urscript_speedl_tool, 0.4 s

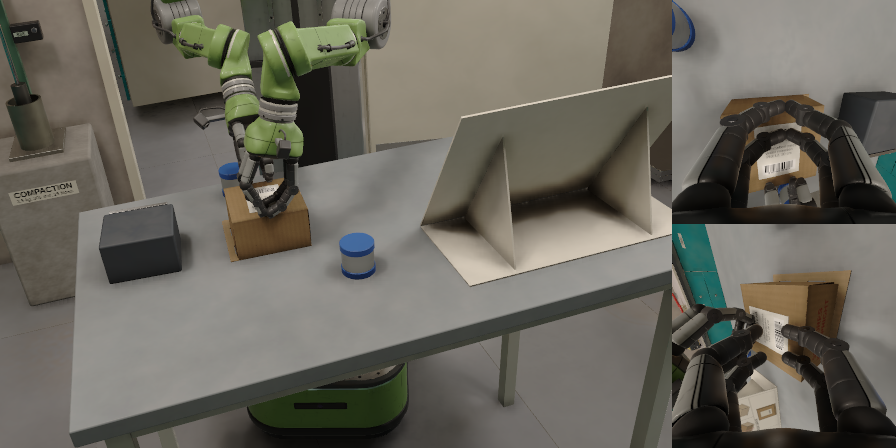R -181 540 1077, 19 73 -66, -19 68 70, 20, tips 19 -31 146, 18 5 145, -18 4 146, -18 -30 147. L -158 546 977, -23 96 -16, -94 -26 -21, 0, tips 19 7 146, 18 -6 146, -18 -4 143, -18 9 145. Base. Camera 635, -4 52 86, 100 8 0

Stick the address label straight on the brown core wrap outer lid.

speedl(in_tool([0.000, 0.008, -0.041, 0.00, 0.00, 0.00]), a=5) # right
rq_move(175) # right
set_thumb([0.000, 0.006, 0.002]) # right
set_index([0.000, 0.059, 0.002]) # right
set_middle([0.000, 0.061, 0.000]) # right
set_ring([0.000, 0.009, -0.003]) # right
speedl(in_tool([-0.007, 0.015, -0.006, 0.00, 0.00, 0.00]), a=5) # left
rq_move(254) # left
set_thumb([0.000, 0.000, 0.000]) # left
set_index([0.000, 0.000, 0.000]) # left
set_middle([0.000, 0.000, 0.000]) # left
set_ring([0.000, 0.000, 0.000]) # left
set_base([0.000, 0.000, 0.000])
